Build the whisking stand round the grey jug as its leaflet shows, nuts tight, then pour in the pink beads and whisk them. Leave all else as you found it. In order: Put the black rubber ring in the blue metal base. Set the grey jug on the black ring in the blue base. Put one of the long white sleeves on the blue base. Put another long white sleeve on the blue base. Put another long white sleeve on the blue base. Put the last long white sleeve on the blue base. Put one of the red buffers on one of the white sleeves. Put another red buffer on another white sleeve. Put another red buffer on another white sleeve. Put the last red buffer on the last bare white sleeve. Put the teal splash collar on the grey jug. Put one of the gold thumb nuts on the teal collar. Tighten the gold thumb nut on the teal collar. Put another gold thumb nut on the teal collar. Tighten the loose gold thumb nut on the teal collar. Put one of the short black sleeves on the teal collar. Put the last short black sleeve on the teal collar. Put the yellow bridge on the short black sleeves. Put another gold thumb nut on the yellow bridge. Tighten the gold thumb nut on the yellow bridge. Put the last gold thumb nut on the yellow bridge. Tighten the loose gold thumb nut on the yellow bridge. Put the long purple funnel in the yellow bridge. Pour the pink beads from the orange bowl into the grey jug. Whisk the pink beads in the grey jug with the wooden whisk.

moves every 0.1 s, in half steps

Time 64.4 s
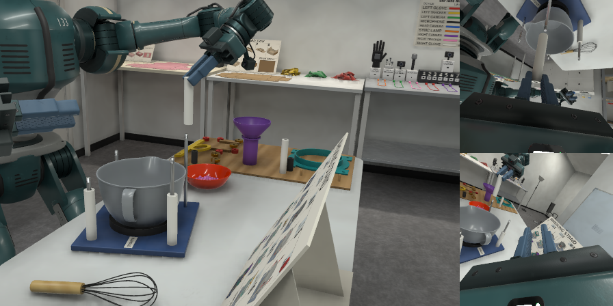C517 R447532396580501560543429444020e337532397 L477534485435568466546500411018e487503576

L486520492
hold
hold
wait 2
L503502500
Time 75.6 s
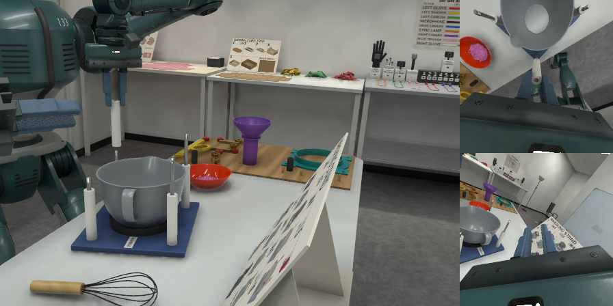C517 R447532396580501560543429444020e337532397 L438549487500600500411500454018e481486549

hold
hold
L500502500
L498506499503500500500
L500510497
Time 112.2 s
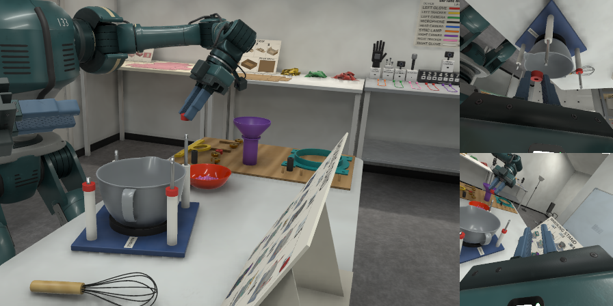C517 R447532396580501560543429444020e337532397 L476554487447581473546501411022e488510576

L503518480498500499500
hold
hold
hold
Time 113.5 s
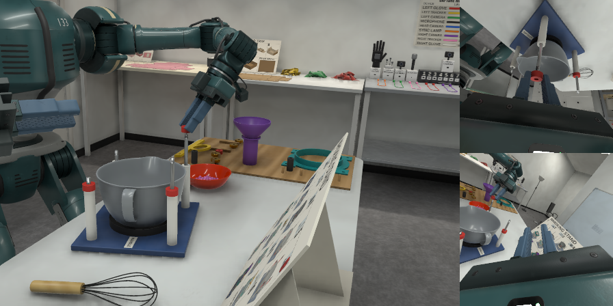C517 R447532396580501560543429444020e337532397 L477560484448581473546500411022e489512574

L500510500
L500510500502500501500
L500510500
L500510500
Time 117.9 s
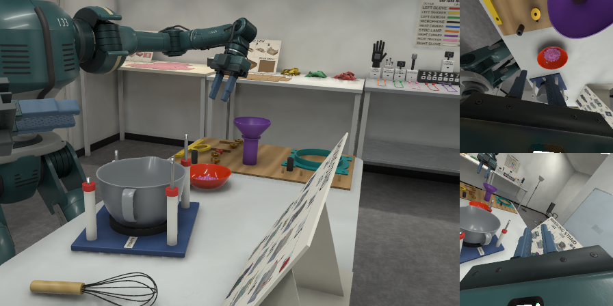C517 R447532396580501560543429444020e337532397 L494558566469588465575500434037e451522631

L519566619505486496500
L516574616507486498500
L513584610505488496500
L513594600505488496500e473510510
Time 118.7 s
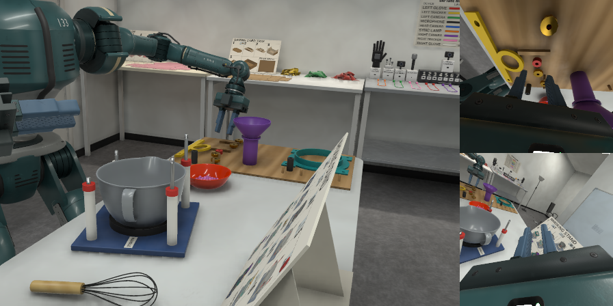C517 R447532396580501560543429444020e337532397 L498593603477591465584501446037e438526636

L495528494
hold
L500500500
hold
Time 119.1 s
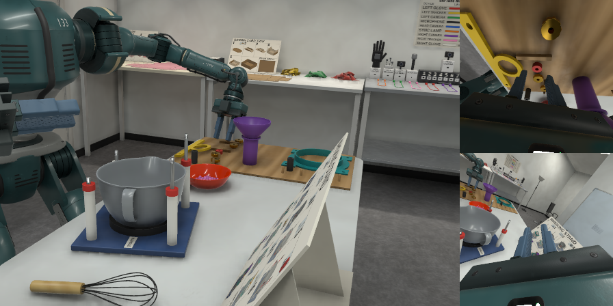C517 R447532396580501560543429444020e337532397 L497597602478591465584500446037e438526636

L500502500
L496510495
L496518489
L495530484
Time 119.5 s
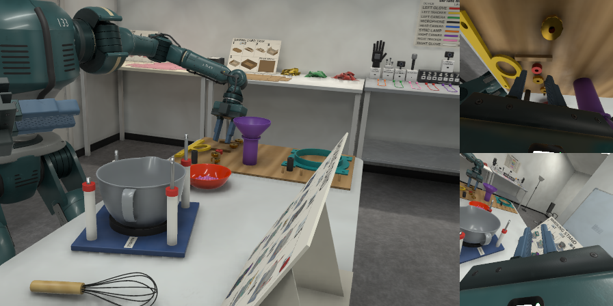C517 R447532396580501560543429444020e337532397 L497599600478591465584500446037e438526636

L492536484
L492534487
L496526489
L498514493
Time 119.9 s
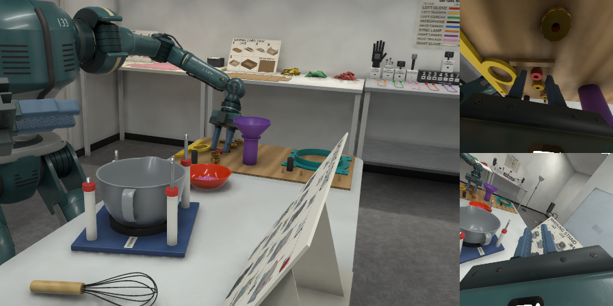C517 R447532396580501560543429444020e337532397 L495606598478591466584500446037e440526635

hold
hold
hold
L500500500500500500463
hold
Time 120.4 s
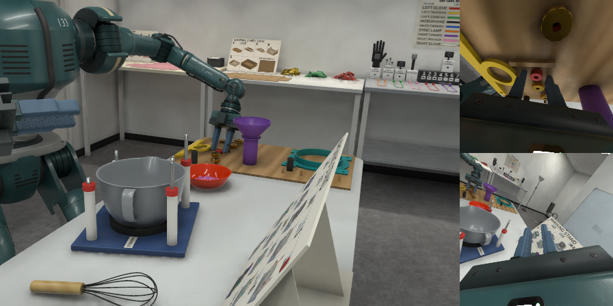C517 R447532396580501560543429444020e337532397 L495606598478591466584500446032e440526635

hold
hold
hold
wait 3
L500480500500502500500
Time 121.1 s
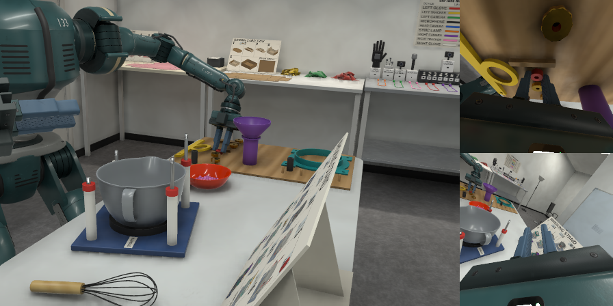C517 R447532396580501560543429444020e337532397 L495606598478591466584500446022e440526635

L497456498500508500500
L489430484500518500500e484502505
L481412468500530500500e490502503
L471406446500542500500e503496500
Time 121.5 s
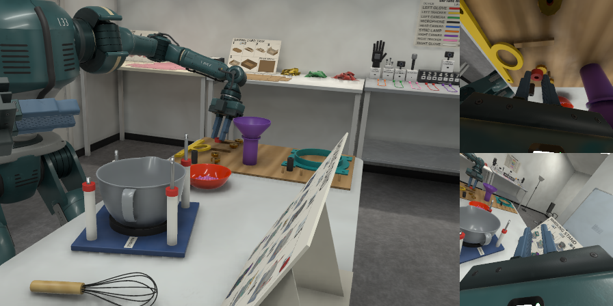C517 R447532396580501560543429444020e337532397 L493592594475591468577499436022e437526636

L457412428502550501500e516494495
L448420412502558501500e534492488
L446430405499560502500e549486481
L445440399499564502500e566482472
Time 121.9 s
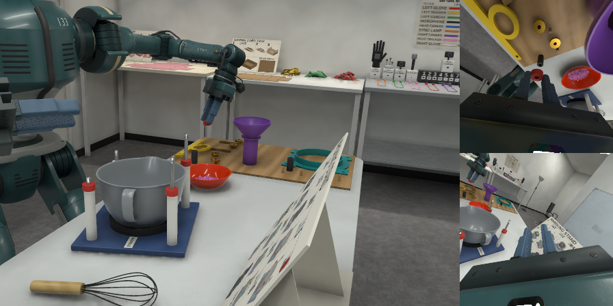C517 R447532396580501560543429444020e337532397 L483576577465592481547500412022e443524635

L444444398499566502500e580478460
L443450395500570503500e591474448
L443456395499570502500
L444460394499570502500
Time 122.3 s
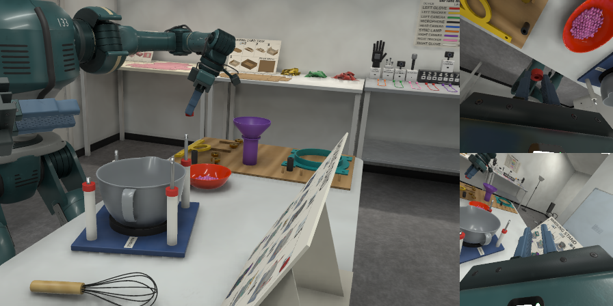C517 R447532396580501560543429444020e337532397 L471565556460592501498501400022e461518624

L446464395499570502500
L446468392499570502500e597446373
L447472391499570502500
L448476389499568502500
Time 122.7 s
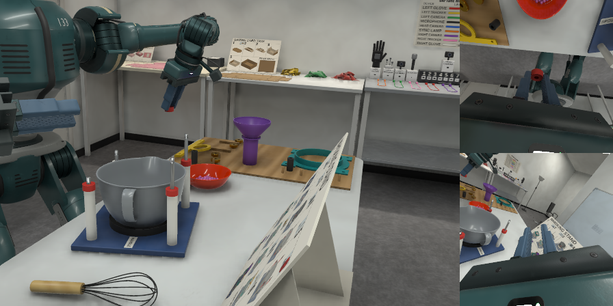C517 R447532396580501560543429444020e337532397 L459558533466591522449501414022e481508597

L448482386499566502500
L447488383499562502500
L447496383499558502500e509476327
L449510385499554502500e490486333
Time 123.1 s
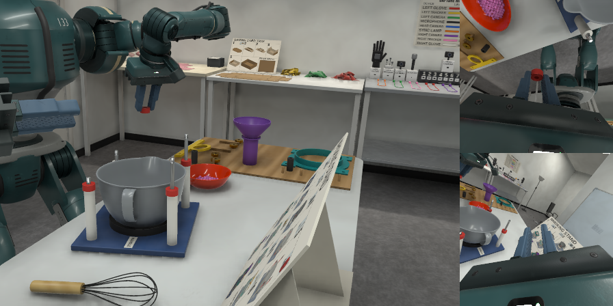C517 R447532396580501560543429444020e337532397 L449555513477591534419501442022e488502560

L451524389497550500500e474500344
L459546405497542500500e470520370
L469562427497534500500e473532405
L482564457499520502500e483534442
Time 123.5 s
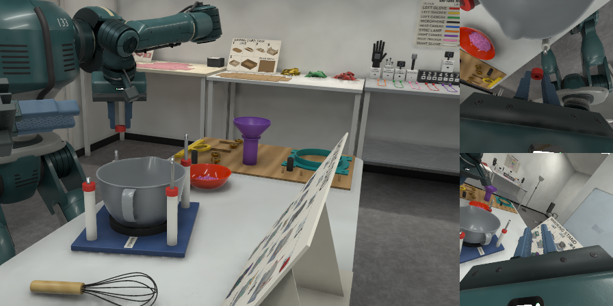C517 R447532396580501560543429444020e337532397 L438563490491591541403501476022e482504533

L493552480
L499530494
hold
hold
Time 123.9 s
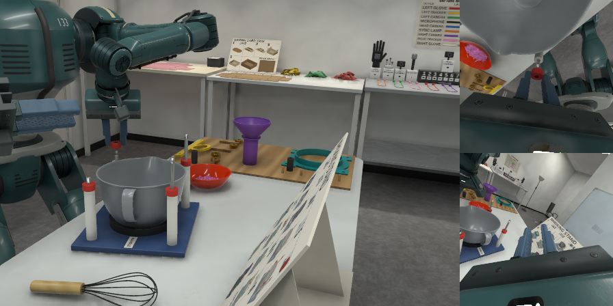C517 R447532396580501560543429444020e337532397 L437570488491591540402500479022e481508529

hold
hold
L501502498499500502500
L501506498
L500508500
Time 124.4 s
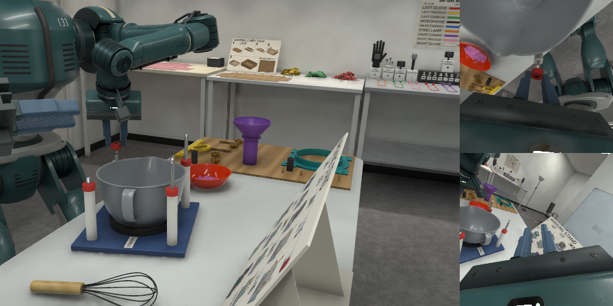C517 R447532396580501560543429444020e337532397 L437571488491591540402499479022e481509530

L500510500
L500510500
L500512500
L501512498
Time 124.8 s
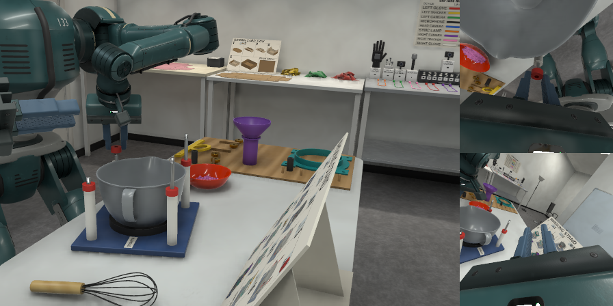C517 R447532396580501560543429444020e337532397 L437573488491591540402499479022e481510530

L501512498
L501510498
L501512498
L501512498
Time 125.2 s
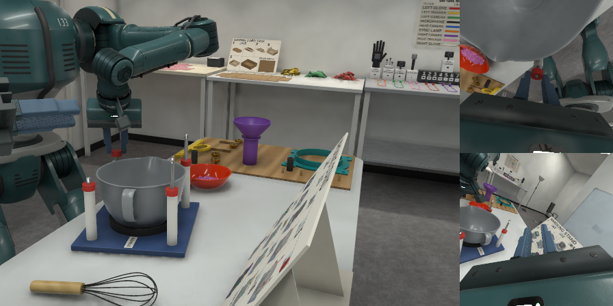C517 R447532396580501560543429444020e337532397 L437575488491591540402499479022e481511529

L500512497
L500512497
L501510498
L501510498
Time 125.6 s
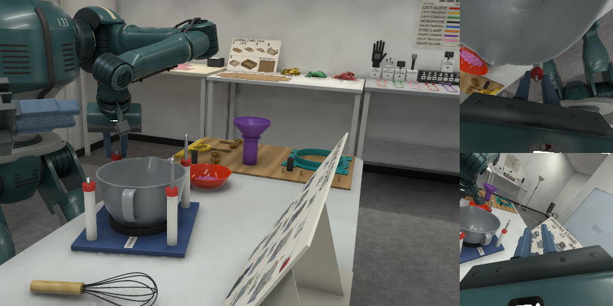C517 R447532396580501560543429444020e337532397 L437578488491591540402499479022e481513529

L501508498
hold
hold
L500500500500500500500
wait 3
L500500500500500500515
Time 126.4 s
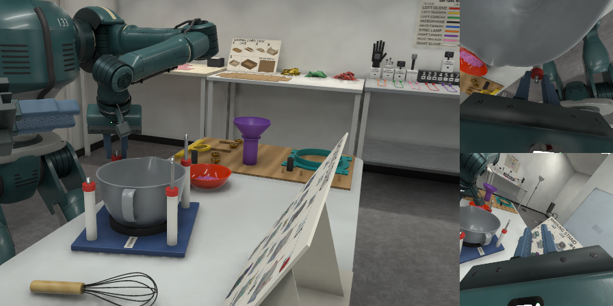C517 R447532396580501560543429444020e337532397 L437578488491591540402499479022e482513529

L500500500500500500513
hold
hold
L500500500
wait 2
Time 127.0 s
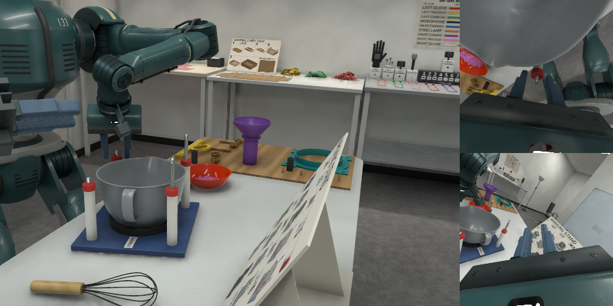C517 R447532396580501560543429444020e337532397 L437578488491591540402499479035e481513529

L500480500497498500500
L502458501496496499500
L516434512494484498500
L534422528494472498500
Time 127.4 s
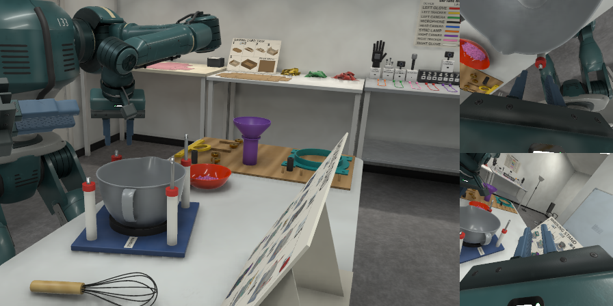C517 R447532396580500560543429444020e337532397 L438570489489592537403499474035e483509533

L560426550492460497500
L580440570489454494500e526470636
L593458579488446493500e516478656
L599474581489442492500
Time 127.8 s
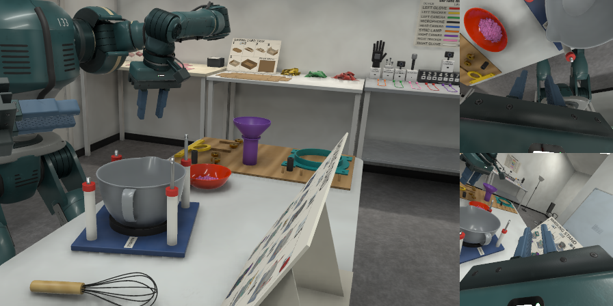C517 R447532396580501560543429444020e337532397 L457557503481596523420499439035e488503560

L602486584490438490500
L604494585490436487500
L605500583491434486500
L607504584495432484500e460518610
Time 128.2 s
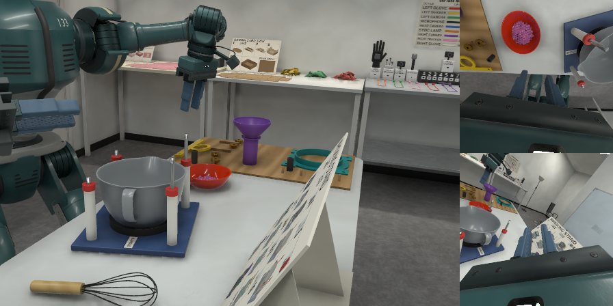C517 R447532396580501560543429444020e337532397 L479555521483598506457498410035e484506590

L608508586496430482500e457518595
L610512587497428480500e458524581
L612516588500428480500e461526566
L610518587503428482500e469516545
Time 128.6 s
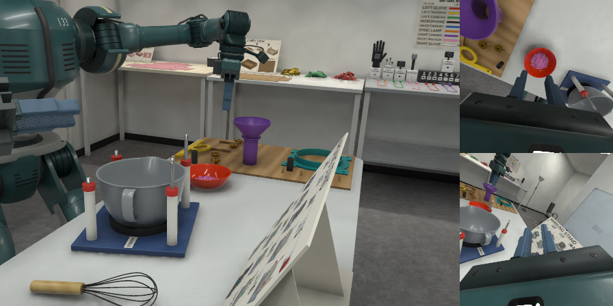C517 R447532396580501560543429444020e337532397 L503558539495600498508498400035e475511608

L610522590506428482500
L609524591506430482500
L606528592510432483500
L606532592512434484500
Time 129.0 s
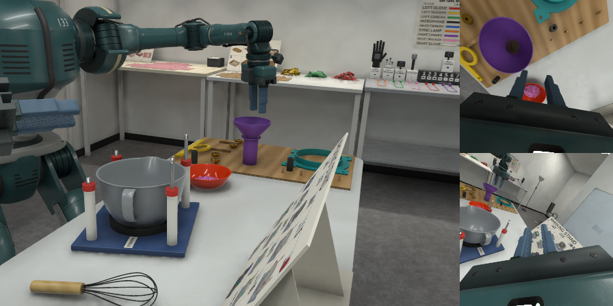C517 R447532396580501560543429444020e337532397 L525563558507600504556499417035e471514613

L603538589512438487500
L600544590513440490500
L598554590513444490500
L592562588514450491500e531500455
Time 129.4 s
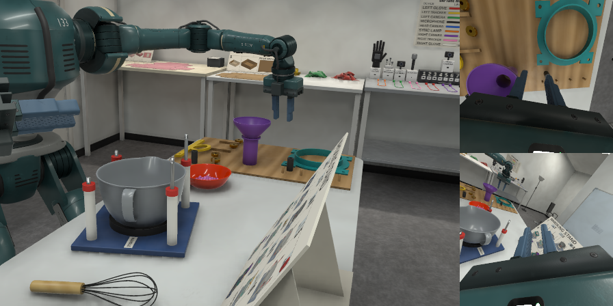C517 R447532396580501560543429444020e337532397 L544571575510599514583500444035e475515609

L579572579513456492500
L564574565510464493500
L541568543507480498500
L522552524504494498500
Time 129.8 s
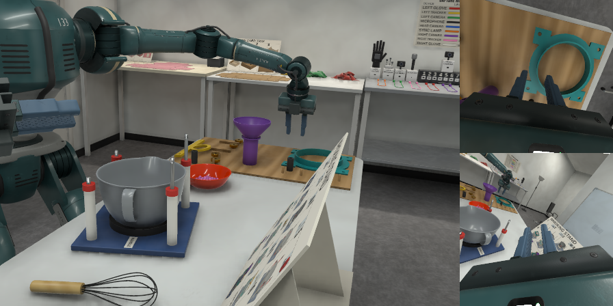C517 R447532396580501560543429444020e337532397 L557587590507597523595501467035e481518599

L510530507
hold
hold
hold
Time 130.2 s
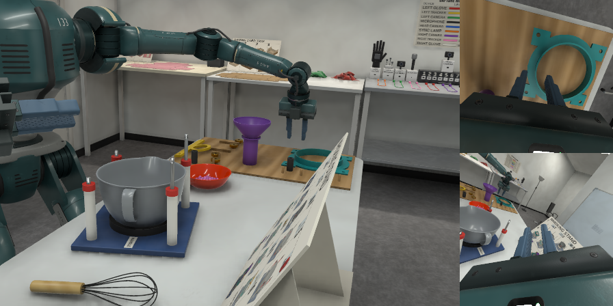C517 R447532396580501560543429444020e337532397 L558590590509597524594500467035e482519597

hold
hold
L502510501500500500483
L502522504
L504536505
